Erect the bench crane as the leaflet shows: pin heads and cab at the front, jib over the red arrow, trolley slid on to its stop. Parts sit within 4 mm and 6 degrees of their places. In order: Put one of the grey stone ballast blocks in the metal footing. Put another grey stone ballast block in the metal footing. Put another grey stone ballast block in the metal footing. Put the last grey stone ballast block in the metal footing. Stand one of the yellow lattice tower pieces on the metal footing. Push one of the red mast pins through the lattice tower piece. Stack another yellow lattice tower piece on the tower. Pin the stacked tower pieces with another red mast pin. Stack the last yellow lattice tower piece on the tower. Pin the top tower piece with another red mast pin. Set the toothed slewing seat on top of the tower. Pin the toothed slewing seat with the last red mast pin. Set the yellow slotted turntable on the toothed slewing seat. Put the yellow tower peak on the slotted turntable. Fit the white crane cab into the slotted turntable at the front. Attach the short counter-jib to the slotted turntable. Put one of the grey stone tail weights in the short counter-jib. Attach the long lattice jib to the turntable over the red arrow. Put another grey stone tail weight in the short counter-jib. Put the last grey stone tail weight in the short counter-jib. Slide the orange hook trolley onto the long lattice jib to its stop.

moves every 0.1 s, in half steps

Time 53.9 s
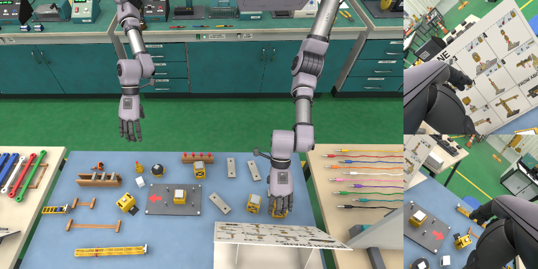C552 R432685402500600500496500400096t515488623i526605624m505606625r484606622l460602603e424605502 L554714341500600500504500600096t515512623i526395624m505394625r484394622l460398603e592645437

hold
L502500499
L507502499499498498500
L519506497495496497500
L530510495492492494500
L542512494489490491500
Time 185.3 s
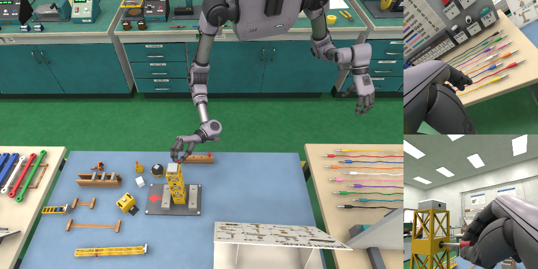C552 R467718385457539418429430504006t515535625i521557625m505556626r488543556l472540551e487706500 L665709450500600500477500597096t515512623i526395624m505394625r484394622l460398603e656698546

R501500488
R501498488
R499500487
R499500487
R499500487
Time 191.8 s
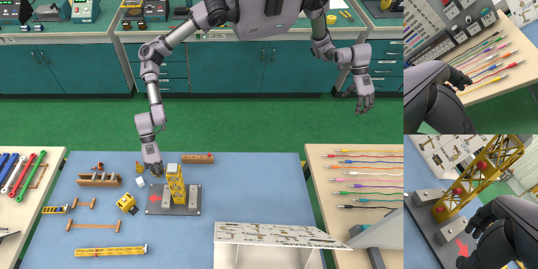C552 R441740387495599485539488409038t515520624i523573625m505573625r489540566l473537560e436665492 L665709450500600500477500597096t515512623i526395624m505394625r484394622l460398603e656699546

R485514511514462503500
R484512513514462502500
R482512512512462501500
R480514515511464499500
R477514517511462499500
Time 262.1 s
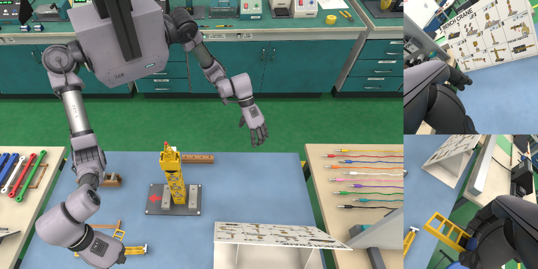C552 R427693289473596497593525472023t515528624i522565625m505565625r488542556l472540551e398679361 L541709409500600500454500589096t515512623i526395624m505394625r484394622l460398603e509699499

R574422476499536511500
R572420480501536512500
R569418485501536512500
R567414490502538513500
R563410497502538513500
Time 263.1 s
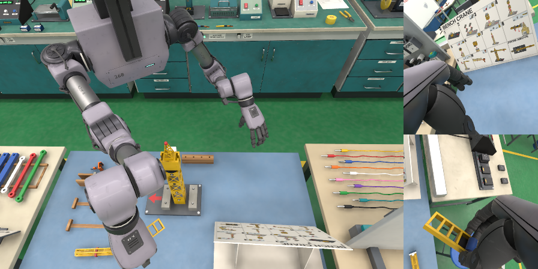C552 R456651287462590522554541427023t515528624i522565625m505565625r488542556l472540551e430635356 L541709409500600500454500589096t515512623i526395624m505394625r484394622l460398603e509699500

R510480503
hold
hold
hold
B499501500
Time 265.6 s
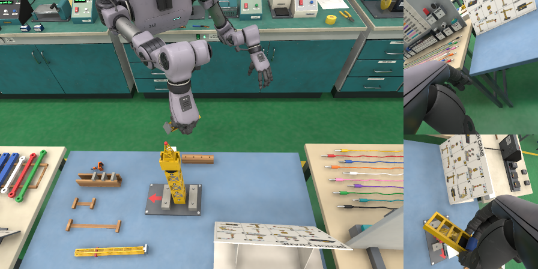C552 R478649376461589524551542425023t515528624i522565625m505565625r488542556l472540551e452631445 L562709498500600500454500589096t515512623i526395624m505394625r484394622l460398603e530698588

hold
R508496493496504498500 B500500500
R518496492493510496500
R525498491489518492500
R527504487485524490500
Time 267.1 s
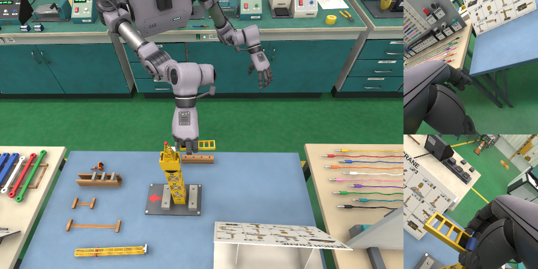C552 R486664363498600502500502400023t515528624i522565625m505565625r488542556l472540551e453649451 L562709497500600500454500589096t515512623i526395624m505394625r484394622l460398603e529698588

R484556491494512494500
R493540496496506498500
R500522500
hold
hold
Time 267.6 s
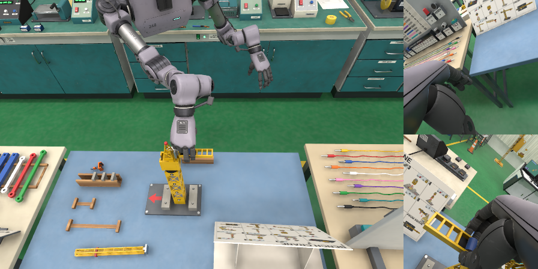C552 R484672362500600500496500400023t515528624i522565625m505565625r488542556l472540551e451656453 L562709497500600500454500589096t515512623i526395624m505394625r484394622l460398603e529698588

hold
R500500500
R499504502497500501500
R498506504497498501500
R500508504496498503500
R499508502
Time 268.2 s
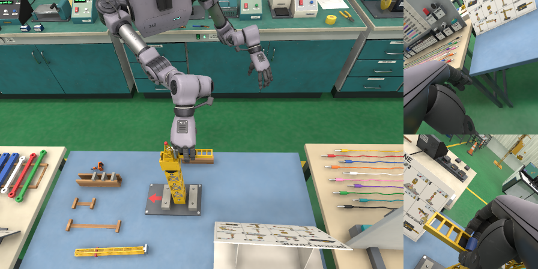C552 R484673363499600498497498400023t515528624i522565625m505565625r488542556l472540551e451658454 L562709497500600500454500589096t515512623i526395624m505394625r484394622l460398603e529698588

R500510500
R500512500
R500512500
R500512500
R500510500
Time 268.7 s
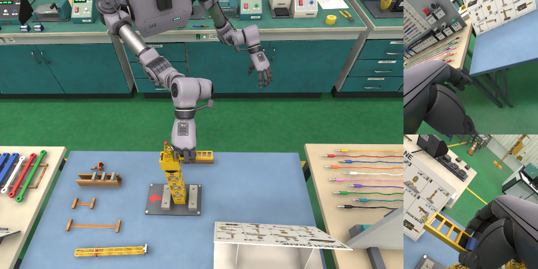C552 R484676363499600498497498400023t515528624i522565625m505565625r488542556l472540551e451660455 L562709497500600500454500589096t515512623i526395624m505394625r484394622l460398603e529698588

R500512500
R500512500
R500512500
R500510500
R500512500
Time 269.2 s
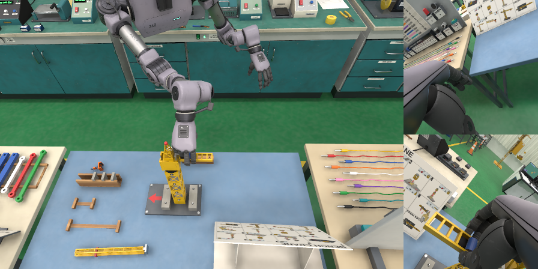C552 R484679363499600498497498400023t515528624i522565625m505565625r488542556l472540551e451661456 L562709497500600500454500589096t515512623i526395624m505394625r484394622l460398603e529698588

R500512500
R500512500
R500510500
R500510500
R500512500
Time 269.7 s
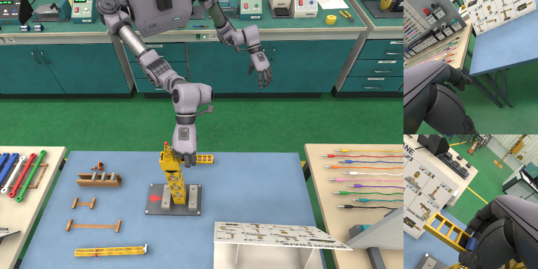C552 R484682363499600498497498400023t515528624i522565625m505565625r488542556l472540551e450662456 L562709497500600500454500589096t515512623i526395624m505394625r484394622l460398603e529698588

R500512500
R500512500
R501512498
R500512500
R500508500
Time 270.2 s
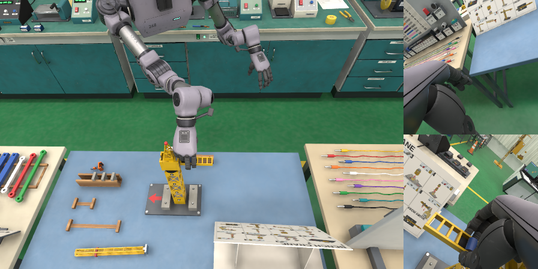C552 R484685363499600498497498400023t515528624i522565625m505565625r488542556l472540551e450664457 L562709497500600500454500589096t515512623i526395624m505394625r484394622l460398603e529698588

R500504500
hold
hold
Rt502517495i499490498m500491497
R500500500t499500500i500499500m500499500
Rt500499500i500501500m500501500
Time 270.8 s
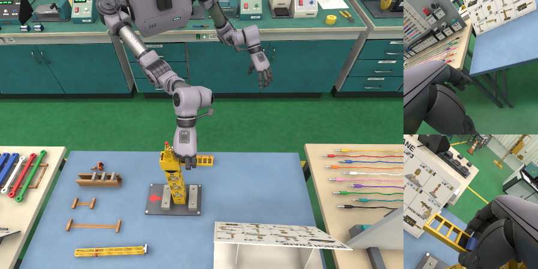C552 R484686363499600498497498400024t514526624i522566626m505566625r488542556l472540551e450664457 L562709497500600500454500589096t515512623i526395624m505394625r484394622l460398603e529698588

hold
Rt500501500i500501500m500501500
R500498500t500500499i500501500m500501500
R501480503t500496500i500505500m500505500r500500501
R502460505500498500500t501498500i500503500m500503500r500499503l500499502
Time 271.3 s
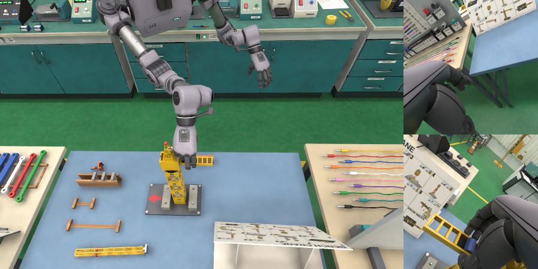C552 R484683363499600498497498400032t514523624i523570626m505570626r488542556l472540551e450663457 L562709497500600500454500589096t515512623i526395624m505394625r484394622l460398603e529698588

R508440518503496499500t501496501i500505500m500505500r500499505l500499504
R512432533505492498500t500494501i501506500m500506500r500499505l501498505
R498436558509488496500t500492500i501508500m500508500r500499506l500499505
R475446580514488494500r500499505l500499504
R447470587514488491500l500500503
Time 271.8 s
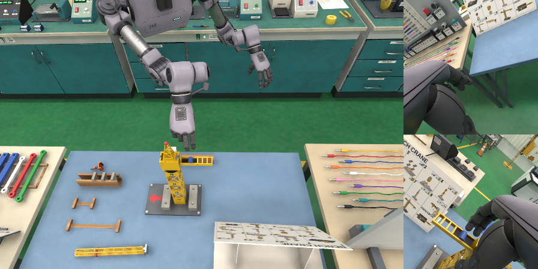C552 R482668377502600504505504400049t515515624i523579626m505579626r489540565l473537558e453663459 L562709497500600500454500589096t515512623i526395624m505394625r484394622l460398603e530698588

R425494580512490490500
R409516565r500500501
R398530550501500498500
R396544533496502498500
R398556520496504500500
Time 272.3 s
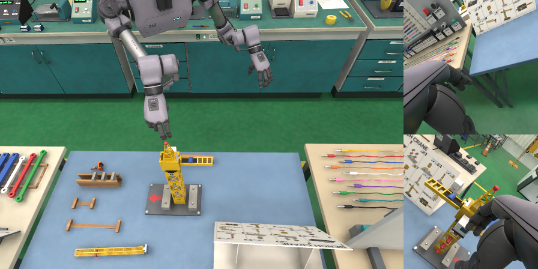C552 R459674391507600505508504400050t515514624i523579626m505579626r489540566l473538559e443680467 L562709497500600500454500589096t515512623i526395624m505394625r484394622l460398603e530698588

R400566508496504503500
R406572497498504504500
R412576491500504504500
R413578489500506504500
R415578493
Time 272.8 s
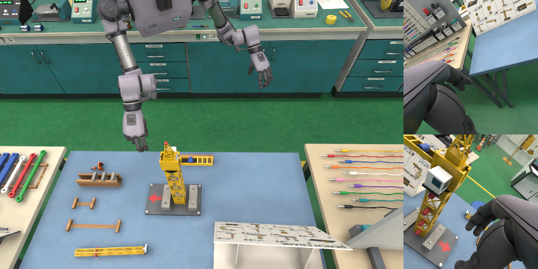C552 R435693390504600503504503400050t515514624i523579626m505579626r489540566l473538559e418696471 L562709497500600500454500589096t515512623i526395624m505394625r484394622l460398603e530698588

R415578493499504502500
R415580493498504504500
R415578493498504504500
R414576495497504501500
R410578495497504501500
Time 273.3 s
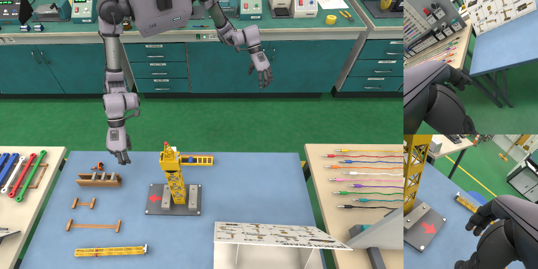C552 R413713388502600502500502400050t515514624i523579626m505579626r489540566l473538559e387701478 L562709497500600500454500589096t515512623i526395624m505394625r484394622l460398603e530698588

R412576494499504502500
R412578494499504502500
R412576496
R413574497497502501500
R420568498496504503500
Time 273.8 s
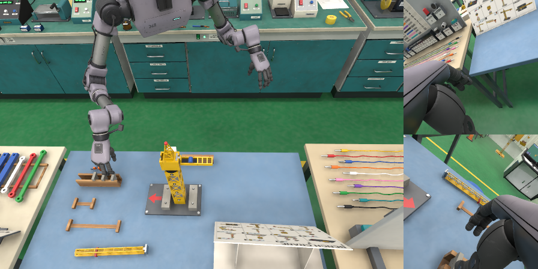C552 R391733387501600501498501400050t515514624i523579626m505579626r489540566l473538559e361696486 L561709497500600500454500589096t515512623i526395624m505394625r484394622l460398603e530698588

R431558497
R448544499
R466530500
R482516499
R494506499500502500500
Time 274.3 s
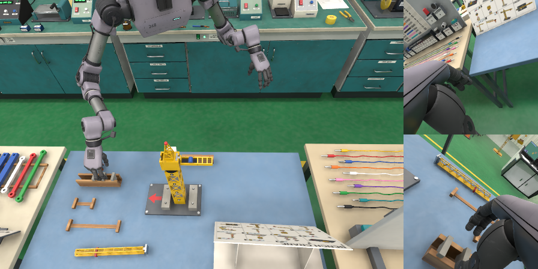C552 R381741387500600500497500400050t515514624i523579626m505579626r489540566l473538559e353692489 L562709497500600500454500589096t515512623i526395624m505394625r484394622l460398603e529698588

hold
hold
R514512499
R526528498499500502500
R530542498
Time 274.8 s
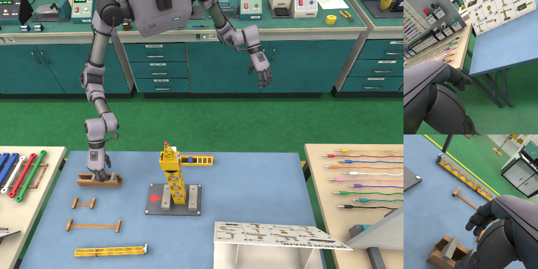C552 R384745387500600500496500400050t515514624i523579626m505579626r489540566l473538559e357695489 L562709497500600500454500589096t515512623i526395624m505394625r484394622l460398603e529699588

R523546499t500502500i500498499m500498499
R512542499t500505500i499494499m500494499
R504534500t500509500i499491500m500491500
R502520501t500511500i499490500m500490500
Rt500502500i500499500m500499500
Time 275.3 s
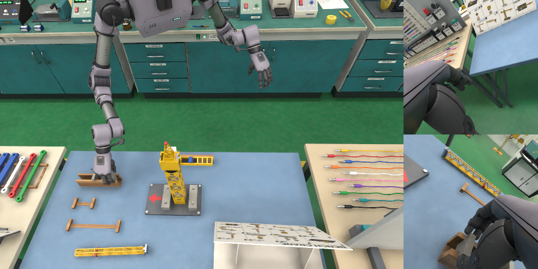C552 R386753387500600500496500400034t515521625i523570625m505571625r489540566l473538559e365699490 L562709497500600500454500589096t515512623i526395624m505394625r484394622l460398603e529699588

Rt501506499i500499499m500499499r500500498l500500499
Rt501512497i500496499m500497498r500500497l500500497
Rt501513497i500494499m500495498r500500497
Rt501513498i499493499m500493499r500500497l500500498
Rt501512498r500500497l500500498
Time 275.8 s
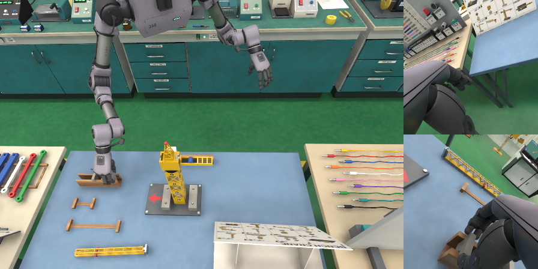C552 R386753387500600500496500400033t515523624i523571625m505571625r489540562l473538556e365699490 L562709497500600500454500589096t515512623i526395624m505394625r484394622l460398603e529698588

Rr500500497l500500498
R498496499m500494498r500500497l500500498
R500480500
R501460498t501513497r500501497l500501498
R508440493
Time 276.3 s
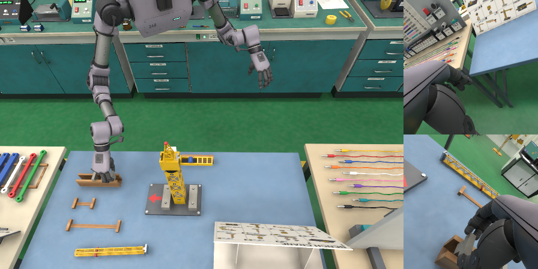C552 R386748387499600500496500400032t515523624i523571625m505571625r488541558l473538553e363698489 L562709497500600500454500589096t515512623i526395624m505394625r484394622l460398603e529698588

R519428485
R537418472r500501499l500501499
R554418463
R568418454
R571424452501500498500r500502499l500501499
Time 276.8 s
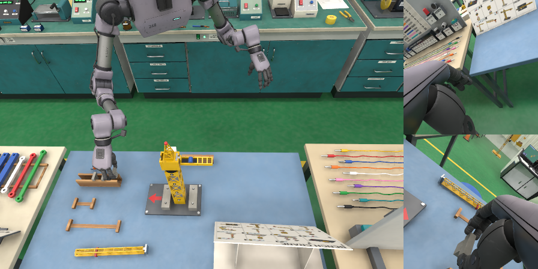C552 R398728378500600500496500400032t515523624i523571625m505571625r488542556l472539552e370697480 L562709497500600500454500589096t515512623i526395624m505394625r484394622l460398603e529699588

R574426451
R574430451
R574430451501498498500
R574426451
R573424453
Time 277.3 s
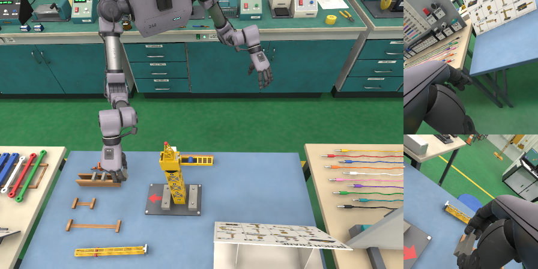C552 R417709365502600501497501400032t515523624i523571625m505571625r488543555l472540551e394693463 L562709497500600500454500589096t515512623i526395624m505394625r484394622l460398603e529699588

R575424454
R575426454501500498500
R575424454
R572426455
R573426453
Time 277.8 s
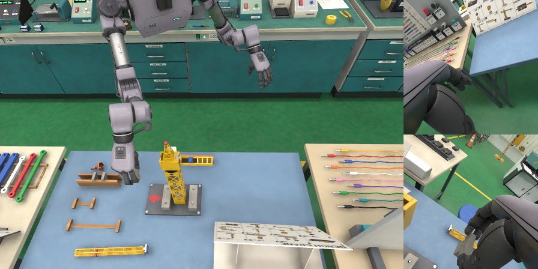C552 R436690353502600502497502400032t515523624i523571625m505571625r488543555l472540551e416679449 L562709497500600500454500589096t515512623i526395624m505394625r484394622l460398603e529699588

R575428454
R577428457498498499500
R582434465
R589438473
R595444487499502502500
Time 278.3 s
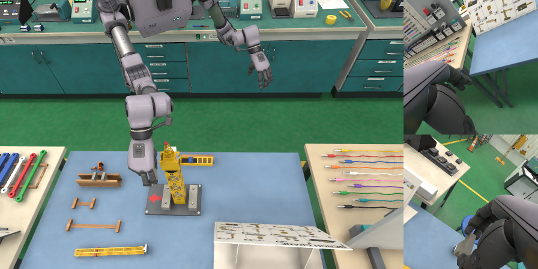C552 R457673344503600501498501400032t515523624i523571625m505571625r488544555l472540551e432656440 L562709497500600500454500589096t515512623i526395624m505394625r484394622l460398603e529699588

R601446502
R600456524
R595464542498500504500
R592480561
R587494571498500504500
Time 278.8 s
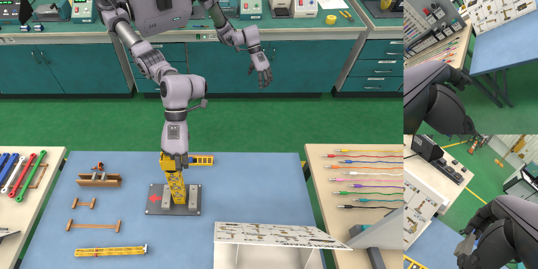C552 R482664353500600500497500400032t515523624i523571625m505571625r488544555l472540551e448643444 L562709497500600500454500589096t515512623i526395624m505394625r484394622l460398603e529699588

R571518567498500504500
R554532556
R529540534501502503500
R513534514
R502522501
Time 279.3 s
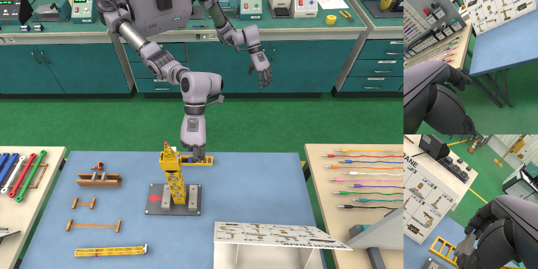C552 R492671363498600500496500400032t515523624i523571625m505571625r488544555l472540551e455650453 L562709497500600500454500589096t515512623i526395624m505394625r484394622l460398603e529699588

hold
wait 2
R500500500
R499504502502498501500
R501506503
R501508503503498499500
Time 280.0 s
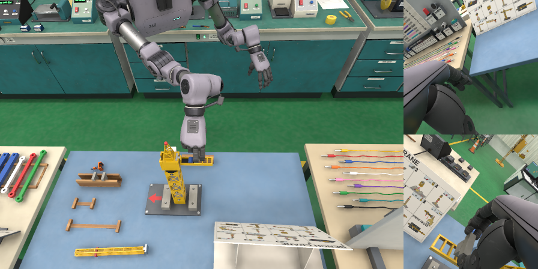C552 R492672363498600501497501400032t515523624i523571625m505571625r488544555l472540551e455651453 L562709497500600500454500589096t515512623i526395624m505394625r484394622l460398603e529698588

R502508501
R498510499
R498512499
R500512500
R500510500
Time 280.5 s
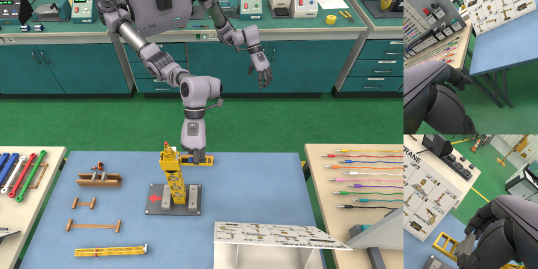C552 R492675363498600501497501400032t515523624i523571625m505571625r488544555l472540551e454652454 L562709497500600500454500589096t515512623i526395624m505394625r484394622l460398603e529698588

R500510500
R500512500
R500512500
R500512500
R500512500
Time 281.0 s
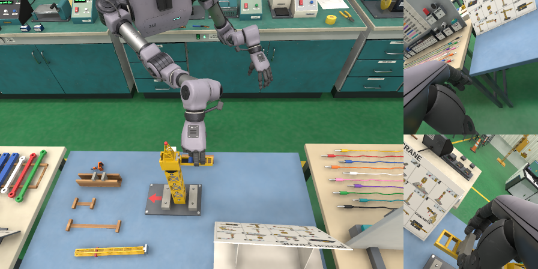C552 R492678363498600501497501400032t515523624i523571625m505571625r488544555l472540551e454653454 L562709497500600500454500589096t515512623i526395624m505394625r484394622l460398603e529698588

R500512500
R500510500
R500508500
R500510500
R500510500
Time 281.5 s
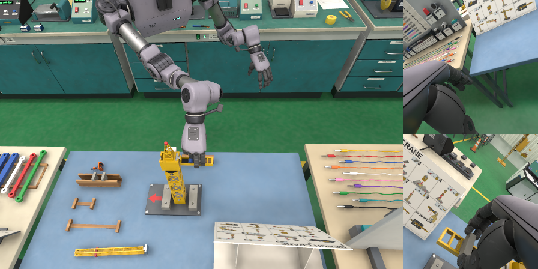C552 R492681363498600501497501400032t515523624i523571625m505571625r488544555l472540551e454655454 L562709497500600500454500589096t515512623i526395624m505394625r484394622l460398603e529698588

R498510499
R500508500
R500504500
hold
hold
Rt501506499i500497499m500497499
